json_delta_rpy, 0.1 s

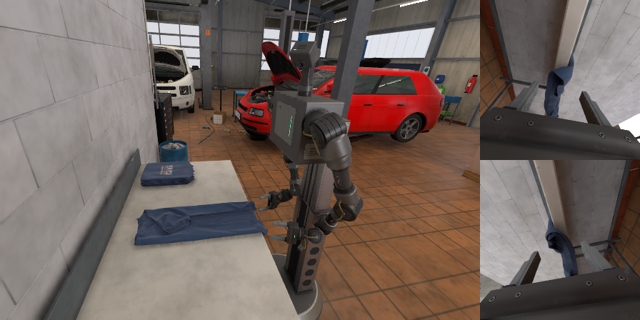R 158 -131 -6, 94 34 0, 0 0 -100, 80. L 160 108 -8, 94 -34 0, 0 0 100, 80. Base. Camera 567 976 805, -21 -89 -40, -98 21 4

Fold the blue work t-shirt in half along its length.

{"right": {"position": {"x": 5.1, "y": 1.5, "z": 2.2}}, "left": {"position": {"x": 8.6, "y": -1.8, "z": -0.1}}}
